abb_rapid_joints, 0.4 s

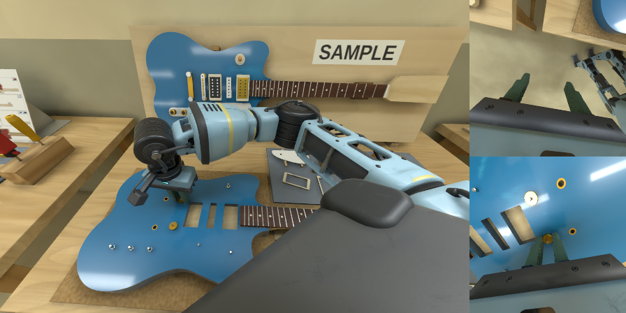R joints 110 19 -84 101 -96 94 122, 465 -36 903, 0 0 -100, 66 75 0, 19. L joints 127 85 -78 126 104 -107 8, 354 400 1031, 0 0 -100, -59 -81 0, 70. Torso joints 397. Base. Head -32 45. Camera 187 -43 1303, 60 -37 -71, -53 -85 0
T_ROB_R: MoveAbsJ [110.4,19.4,-84.2,100.7,-95.8,94.4,122.2], vmax, fine, tool0;
T_ROB_R: g_MoveTo 19.3;
T_ROB_L: MoveAbsJ [126.8,84.5,-77.6,126.3,103.9,-107.1,7.6], vmax, fine, tool0;
T_ROB_L: g_MoveTo 69.5;
Set_torso [396.7];
Set_base [0.0,0.0,0.0];
Set_head [-31.9,45.0];

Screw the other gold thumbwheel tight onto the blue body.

T_ROB_R: MoveAbsJ [109.9,19.1,-83.5,100.4,-96.1,95.4,165.0], vmax, fine, tool0;
T_ROB_R: g_MoveTo 0.3;
T_ROB_L: MoveAbsJ [126.8,84.5,-77.5,126.3,103.9,-107.1,7.6], vmax, fine, tool0;
T_ROB_L: g_MoveTo 69.1;
Set_base [0.0,0.1,0.0];
Set_head [-31.8,45.0];
